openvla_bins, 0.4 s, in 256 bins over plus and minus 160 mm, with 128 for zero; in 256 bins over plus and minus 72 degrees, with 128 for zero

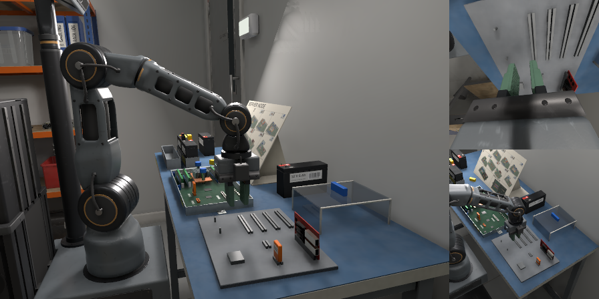R 30 115 766, 3 98 21, 97 -8 22, 23. Base. Camera 362, -3 -98 -21

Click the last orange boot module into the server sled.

162 140 60 128 129 128 61 128 128 128
